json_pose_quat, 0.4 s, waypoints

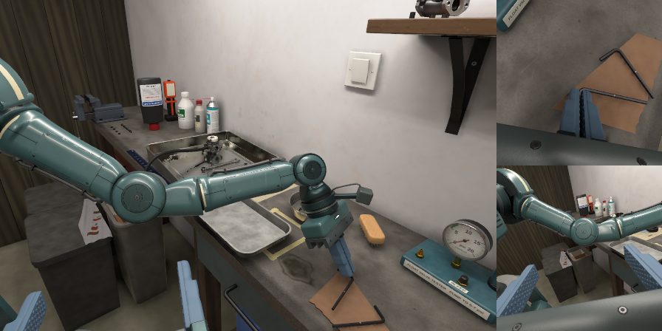R 385 -59 235, -30 95 -7, 95 31 2, 110. L 697 188 32, 42 -34 -84, -63 -77 0, 3. Camera 497 -241 445, 1 91 -42, 100 0 3
{"right": {"position": [0.385, -0.059, 0.235], "rotation": [0.546, -0.424, -0.596, -0.409], "gripper": 0.110}, "left": {"position": [0.697, 0.188, 0.032], "rotation": [0.093, 0.904, -0.323, 0.263], "gripper": 0.003}}

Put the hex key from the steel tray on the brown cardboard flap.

{"left": {"position": [0.699, 0.187, 0.018], "rotation": [0.093, 0.903, -0.325, 0.265], "gripper": 0.000}}
